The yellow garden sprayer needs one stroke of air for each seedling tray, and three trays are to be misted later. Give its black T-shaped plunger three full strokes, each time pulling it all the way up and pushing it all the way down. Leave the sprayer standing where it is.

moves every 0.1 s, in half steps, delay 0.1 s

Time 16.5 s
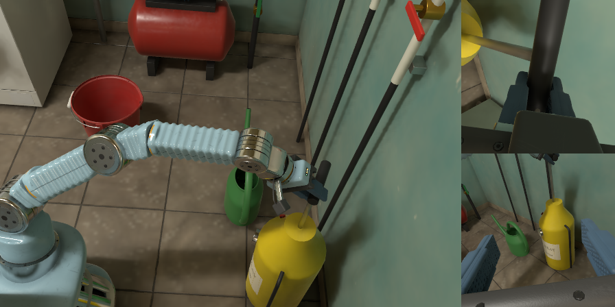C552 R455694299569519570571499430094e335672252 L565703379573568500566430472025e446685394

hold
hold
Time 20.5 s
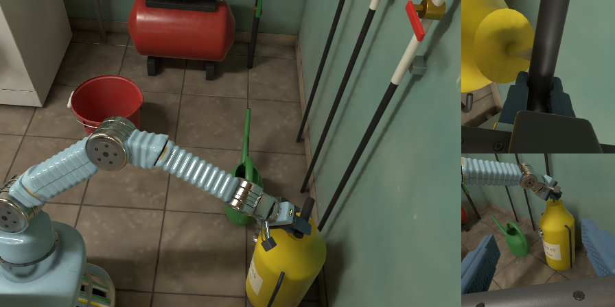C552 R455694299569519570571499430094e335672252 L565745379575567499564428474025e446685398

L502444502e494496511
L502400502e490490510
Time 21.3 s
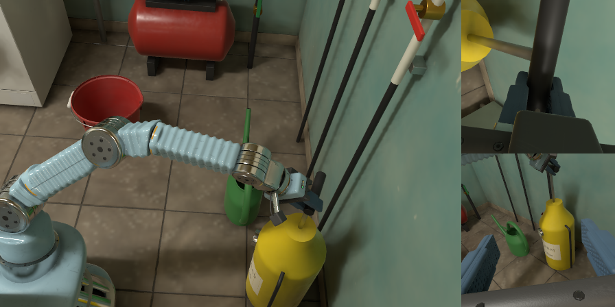C552 R455694299569519570571499430094e335672252 L565712379573569499566430473025e445684398

L502436502
L502460502
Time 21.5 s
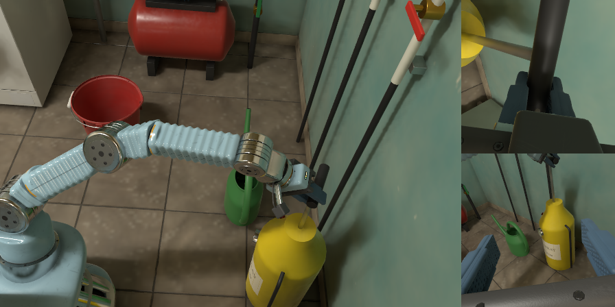C552 R455694299569519570571499430094e335672252 L565705379573569499566430473025e446685395

L502488502
L502518502
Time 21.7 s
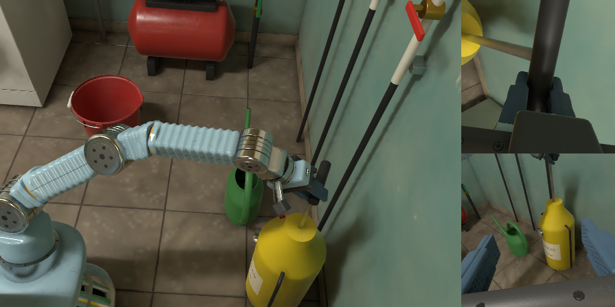C552 R455694299569519570571499430094e335672252 L565703379573568500566430473025e447686394

L502558502
L502592502
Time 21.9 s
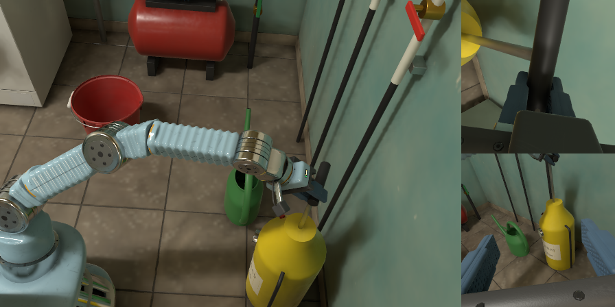C552 R455694299569519570571499430094e335672252 L565705379574567500565429473025e446685395

L502612502
L502616502
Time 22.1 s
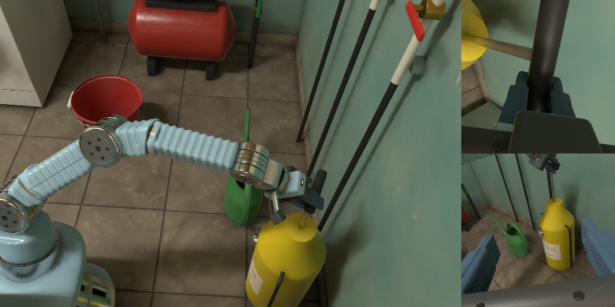C552 R455694299569519570571499430094e335672252 L565715379575567500564428474025e444683398

L502620502
L502616502
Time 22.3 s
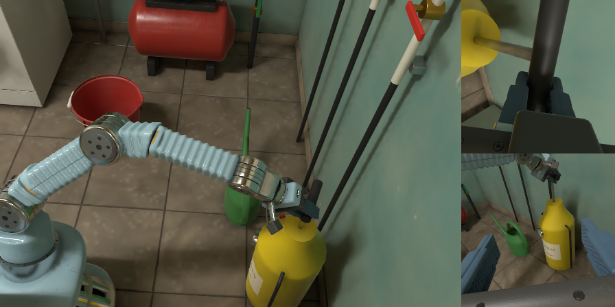C552 R455694299569519570571499430094e335672252 L565726379575567499564428474025e444683399

L500600502
L500578502e515518497
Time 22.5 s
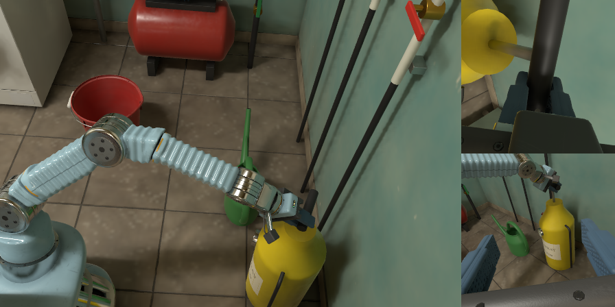C552 R455694299569519570571499430094e335672252 L565738379575567499564428474025e444684399

L502550502e513516499
L502534502e511512498
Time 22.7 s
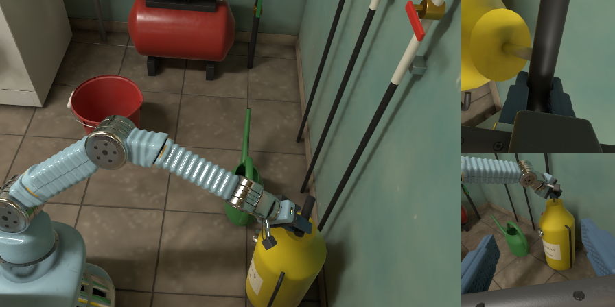C552 R455694299569519570571499430094e335672252 L565745379575567499564428474025e446685398

Le507508497
hold
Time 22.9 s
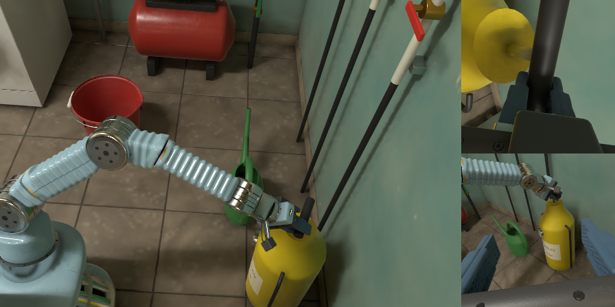C552 R455694299569519570571499430094e335671252 L565745379575566499564428474025e446686398

hold
hold
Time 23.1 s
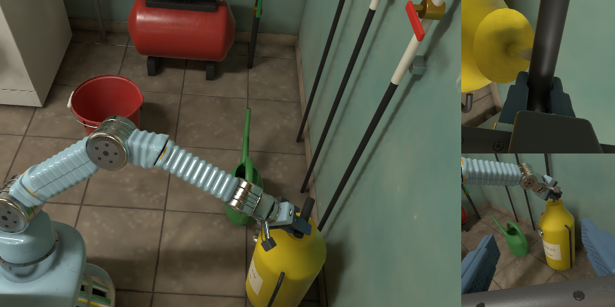C552 R455694299569519570571499430094e335672252 L565745379575566499564428474025e446686398

L502510502
L500504502502500502531
